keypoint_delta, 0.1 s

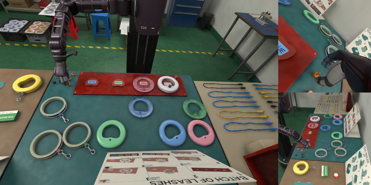R -369 600 550, 0 100 1, 13 1 -99, 33, tips 12 16 105, 20 62 105, 6 62 105, -9 34 55, -18 32 50. Base. Camera 648, 8 77 63, 100 -10 0

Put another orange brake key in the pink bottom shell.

R500501500500499495499499504t500500500i500500500r500500500l500500500 B500500500
